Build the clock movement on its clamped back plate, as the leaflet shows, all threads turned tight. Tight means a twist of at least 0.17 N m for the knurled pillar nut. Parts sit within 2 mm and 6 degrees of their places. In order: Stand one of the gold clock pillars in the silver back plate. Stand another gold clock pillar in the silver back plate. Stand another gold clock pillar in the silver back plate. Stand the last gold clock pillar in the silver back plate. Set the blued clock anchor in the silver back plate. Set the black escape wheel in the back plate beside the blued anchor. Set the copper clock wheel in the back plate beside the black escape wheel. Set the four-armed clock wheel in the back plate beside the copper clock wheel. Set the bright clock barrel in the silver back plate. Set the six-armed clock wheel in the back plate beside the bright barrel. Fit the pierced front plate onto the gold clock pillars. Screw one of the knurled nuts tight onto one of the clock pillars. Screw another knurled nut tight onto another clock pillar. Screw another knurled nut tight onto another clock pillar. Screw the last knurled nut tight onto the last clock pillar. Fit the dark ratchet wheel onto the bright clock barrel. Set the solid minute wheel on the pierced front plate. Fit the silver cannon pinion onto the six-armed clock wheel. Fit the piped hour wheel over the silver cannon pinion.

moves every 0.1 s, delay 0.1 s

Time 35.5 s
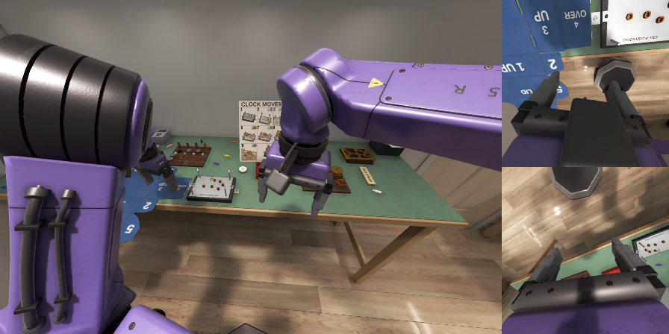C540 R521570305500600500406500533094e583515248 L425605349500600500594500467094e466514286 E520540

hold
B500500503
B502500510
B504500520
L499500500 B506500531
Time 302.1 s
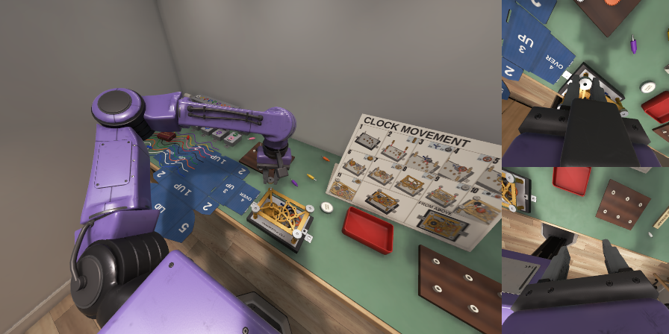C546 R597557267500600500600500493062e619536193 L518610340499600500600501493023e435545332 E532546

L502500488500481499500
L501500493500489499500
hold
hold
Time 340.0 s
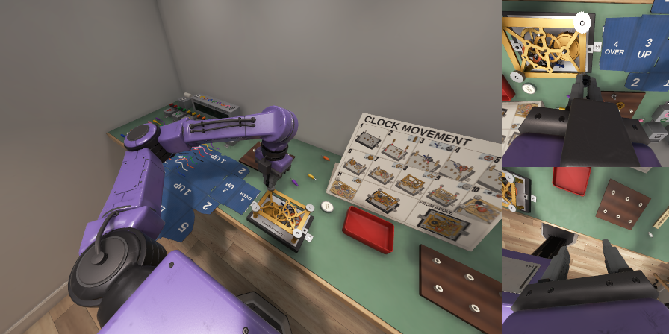C546 R597557267500600500600500493062e619536193 L518608333500600501428500569012e435570338 E532546

L503504464
L502503475
L501501487
hold
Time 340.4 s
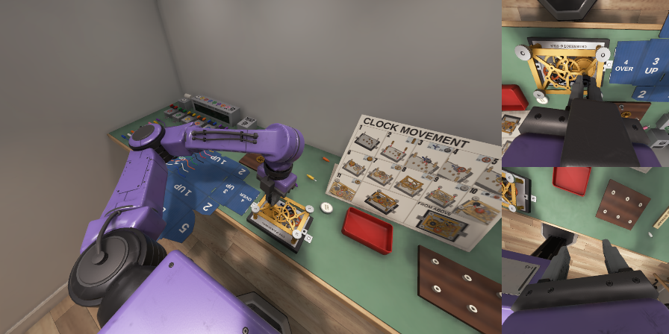C546 R597558267500600500600500493062e619536193 L519610321500600500428500569012e437570338 E532546

hold
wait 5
L500501499
L500503499
L500505499
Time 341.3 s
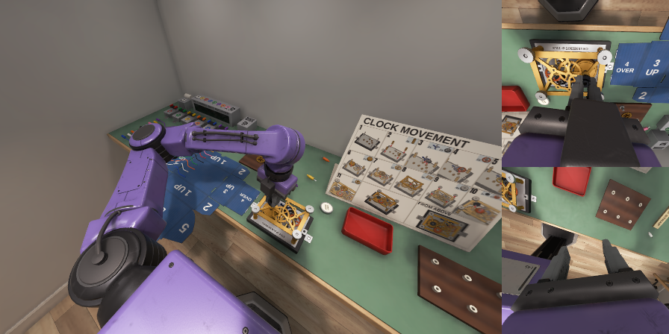C546 R597558267500600500600500493062e620536193 L519610320500600500428500569012e438569338 E532546

L500506500
L500506500
L500506500
L499506500
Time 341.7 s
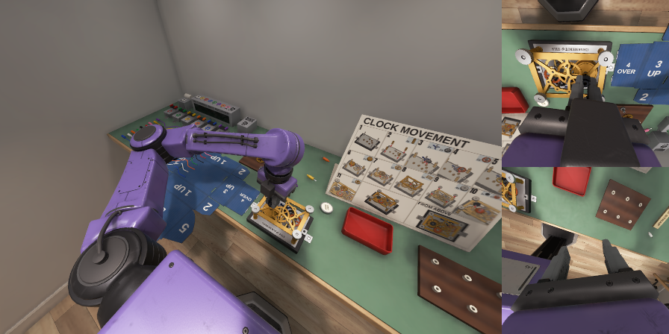C546 R597558267500600500600500493062e619536193 L519612320500600500428500569012e438570338 E532546

L499506500
L500507500
L500505500
L500503500
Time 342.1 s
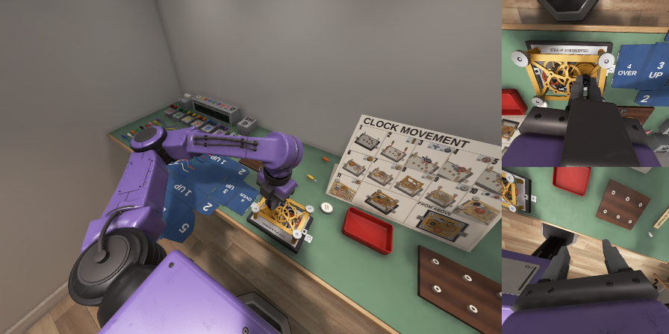C546 R597558267500600500600500493062e619536193 L519614320500600500428500569012e437572338 E532546

hold
hold
L500501500500500500510
L500501500500500500507
hold
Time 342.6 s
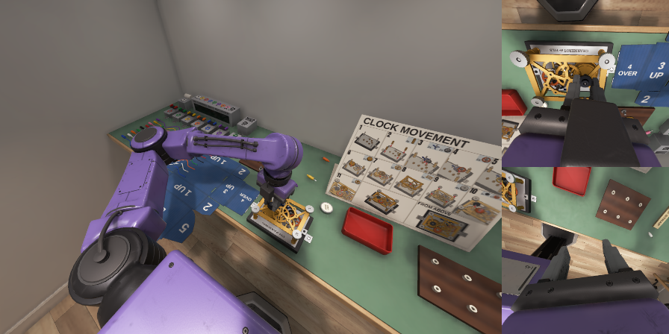C546 R597558267500600500600500493062e620536193 L519615320500600500428500569022e437572338 E532546

hold
L500500500
hold
L500498500
L500496500
L500493500
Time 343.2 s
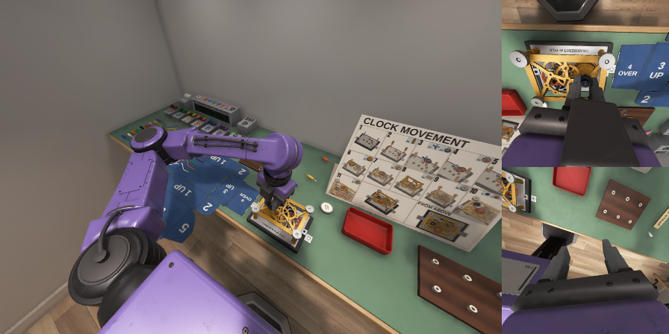C546 R597558267500600500600500493062e620536193 L519615320500600500428500569019e437572338 E532546

L500488501
L501486506
L502485514
L503488525e500500500
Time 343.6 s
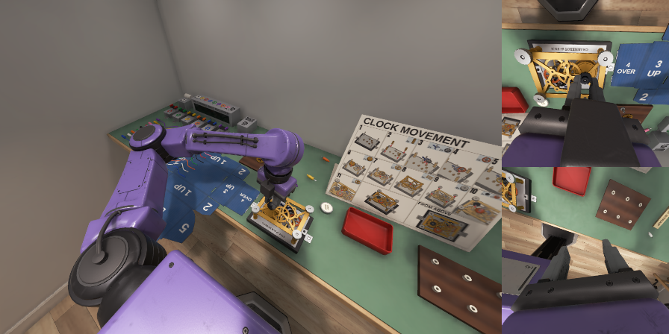C546 R597558267500600500600500493062e619536193 L519611321500600500428500569019e438570338 E532546

L505492536
L507499548
L509506560
L510514568e512516503
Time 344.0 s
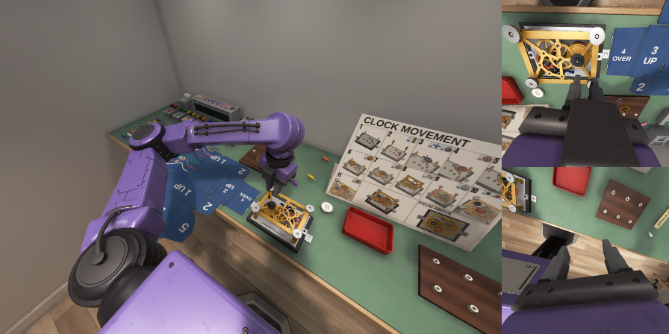C546 R597557267500600500600500493062e619536193 L520608329500600500428500569019e438569338 E532546

L511520574
L510525573501500500500
L509526570
L508526561e521519501
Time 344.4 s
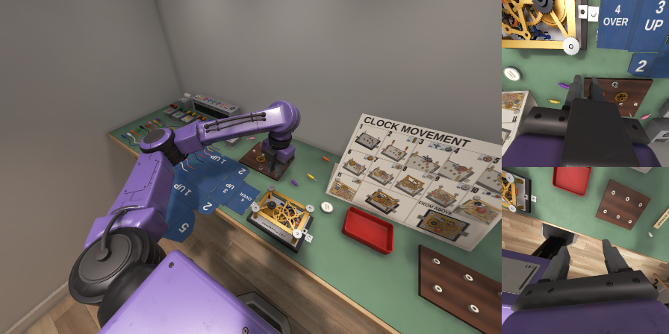C546 R597557267500600500600500493062e619536193 L523612351500600499428501569019e443574339 E532546

L507523550
L506519537
L504514526
L502509515
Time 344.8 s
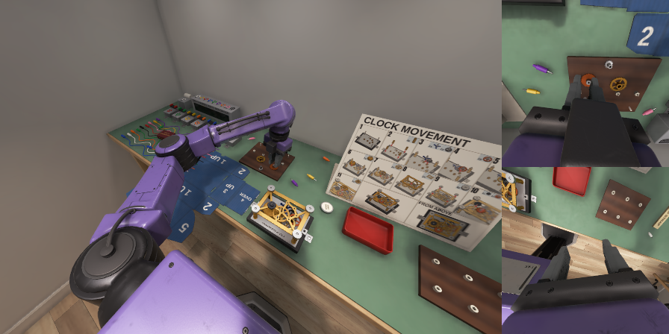C546 R597557267500600500600500493062e619536193 L526621372500600499428501569019e450579340 E532546

hold
hold
hold
hold
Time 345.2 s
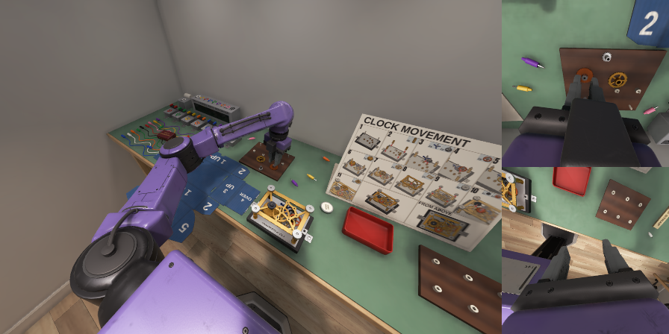C546 R597557267500600500600500493062e619536193 L526623376500600500428500569019e452581340 E532546

hold
L500500501
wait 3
L501501500
L501502499
L501504499
L500507500
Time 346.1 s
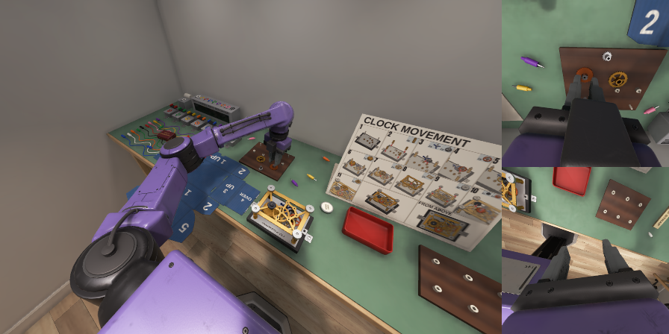C546 R597557267500600500600500493062e619536193 L526623376500600500428500569019e452581340 E532546

L500509500
L500511500
L500511500
L500510500
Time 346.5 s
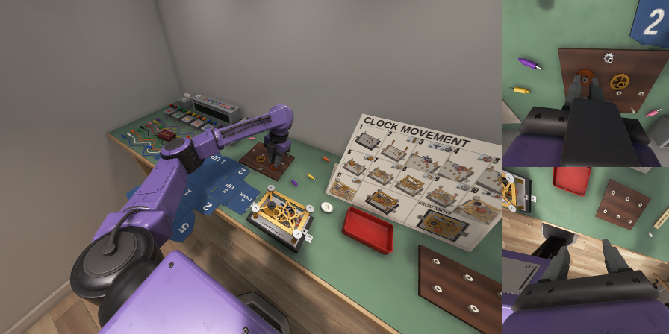C546 R597557267500600500600500493062e619536193 L526626376500600500428500569019e452582340 E532546

L500507500
L500505500
hold
hold
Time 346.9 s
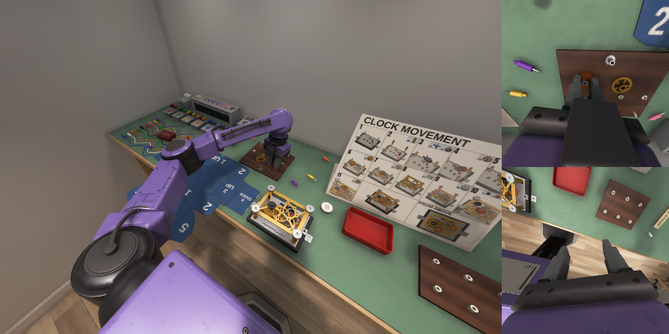C546 R597557267500600500600500493062e619536193 L527629376500600500428500569019e452583339 E532546

hold
L500500500500500500481
hold
hold
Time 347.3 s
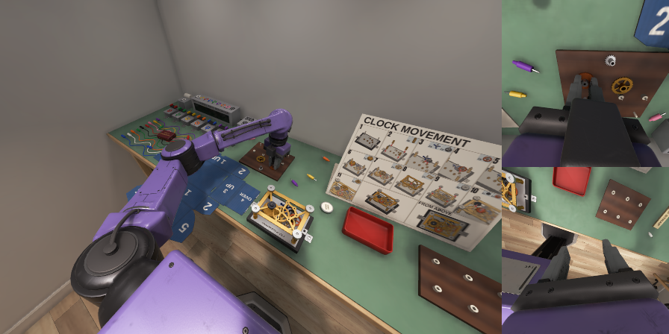C546 R597557267500600500600500493062e619536193 L527629376500600500428500569009e452583339 E532546

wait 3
L500499499
L500497499
L500493499
L500490498e500499500
L499484493
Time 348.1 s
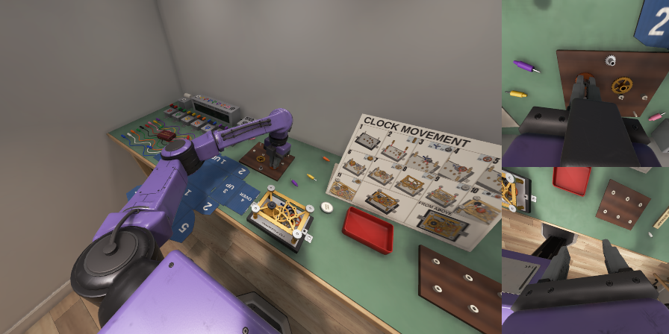C546 R597557267500600500600500493062e619536193 L527629376500600500428500569009e451583339 E532546

L499479486
L498472476
L497468466
L496466454
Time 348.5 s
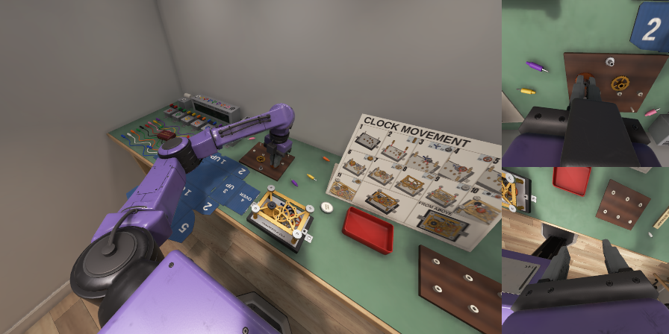C546 R597557267500600500600500493062e619536193 L526622372500600500428500569009e450580340 E532546

L496465445e485481500
L495467436
L495470430
L494474427
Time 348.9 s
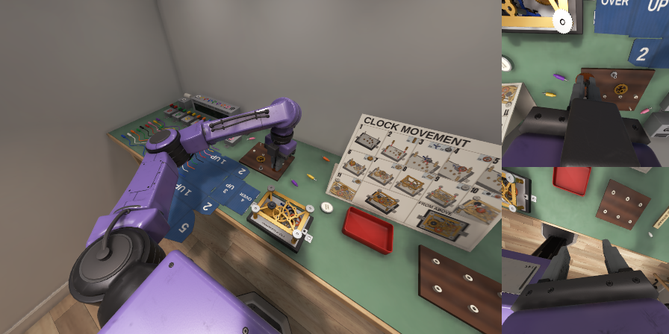C546 R597557267500600500600500493062e619536193 L526612358501600501428500569009e445574340 E532546

L494478425e494479498
L494483427e499481498
L494488430e503483498
L495496439e506488499
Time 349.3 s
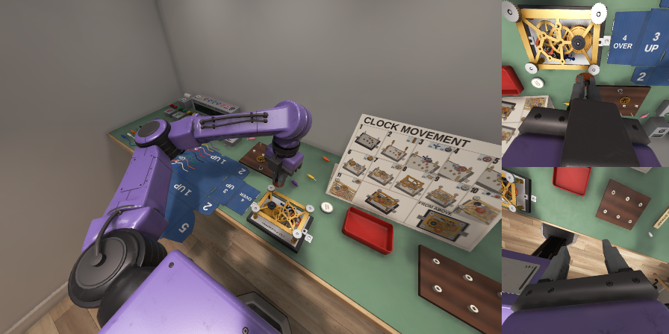C546 R597557267500600500600500493062e619536193 L524603332501600501428500569009e442566339 E532546

L496503449
L497510462
L498515474
L499517485
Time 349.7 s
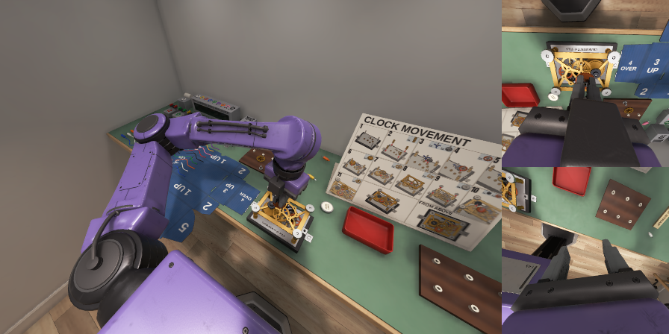C546 R597557267500600500600500493062e619536193 L523602314500600501428500569009e444563339 E532546

L499517493
L500514497
L500510499
hold
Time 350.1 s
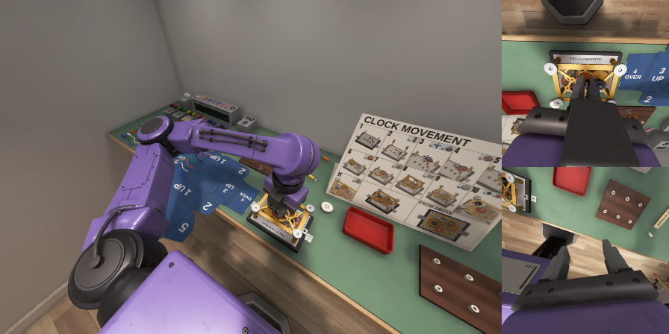C546 R597557267500600500600500493062e619536193 L522608310500600500428500569009e445565339 E532546

hold
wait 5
L500500501
L500501501
L499503501
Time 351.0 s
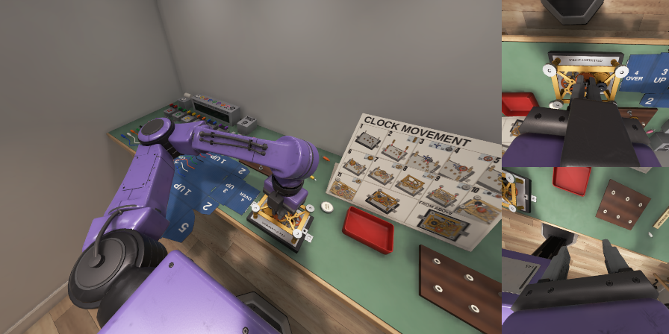C546 R597557267500600500600500493062e619536193 L522609310500600500428500569009e445566339 E532546

L499505500
L499506500
L500506500
L500506500
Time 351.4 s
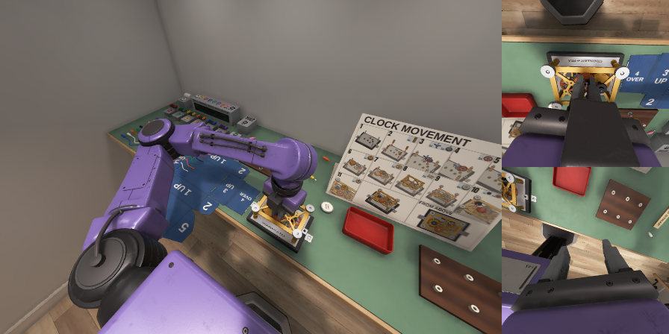C546 R597557267500600500600500493062e619536193 L522611310500600500428500569009e444567339 E532546

L500506500
L500506500
L500506500
L500505500
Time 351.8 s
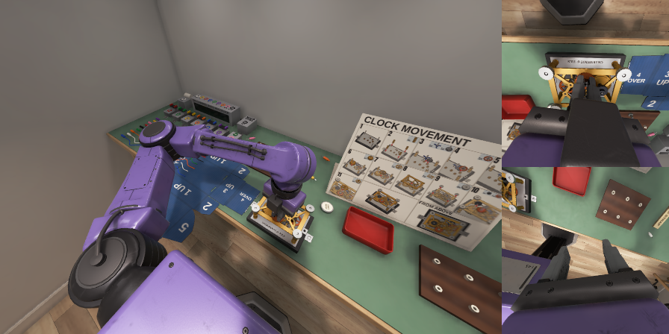C546 R597557267500600500600500493062e619536193 L522613310500600500428500569009e444568339 E532546

hold
hold
hold
L500501500500500500510
L500501500500500500507
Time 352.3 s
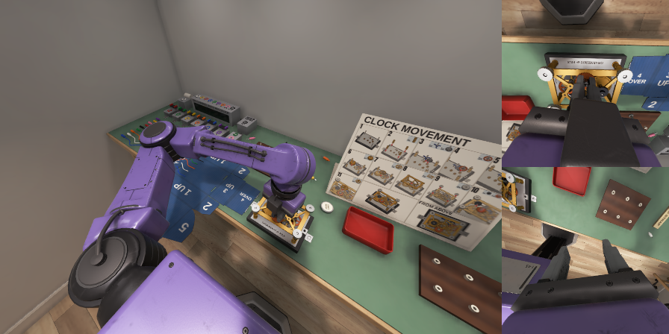C546 R597557267500600500600500493062e619536193 L522614310500600500428500569009e444568339 E532546

hold
hold
L500499500
Le502503500
L500497500
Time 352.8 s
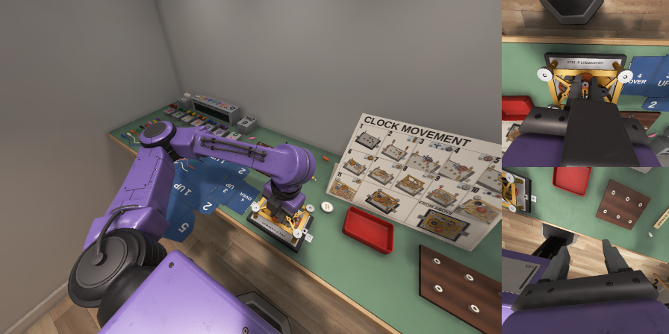C546 R597557267500600500600500493062e619536193 L522614310500600500428500569016e444568339 E532546

L500495500
L500491500
L500485501
L499480505
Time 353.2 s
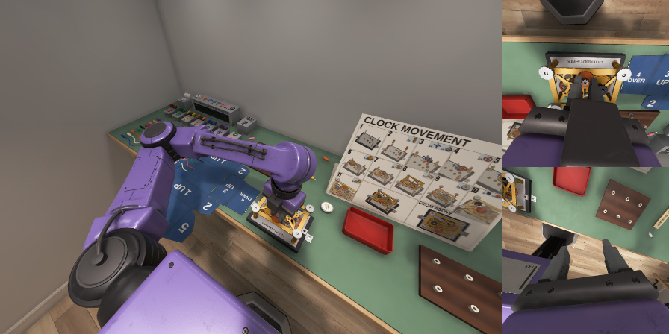C546 R597557267500600500600500493062e619536193 L522612310500600500428500569016e444569339 E532546

L498478511
L497481521
L495485531
L493493543500499500500e485505498
